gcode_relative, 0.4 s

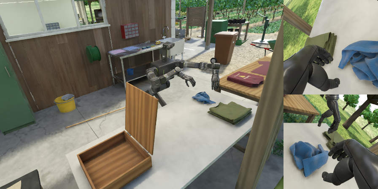R 479 -2 165, 28 13 -95, 87 38 31, 46, tips 15 17 124, 21 77 125, 4 77 125, -13 79 121, -27 80 109. L 653 136 152, 3 3 -100, -56 83 1, 50, tips 15 -14 124, 21 -79 125, 4 -79 125, -12 -80 122, -27 -82 110. Base. Camera 1552 -1349 982, -74 48 -47, 58 81 -9

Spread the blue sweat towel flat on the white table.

T1 G91 G1 X4.7 Y18.4 Z-32.1 A2.1 B-4.9 C0.0 S45.6
T2 G91 G1 X19.4 Y-16.1 Z-36.8 A0.4 B-0.4 C-5.4 S50.1
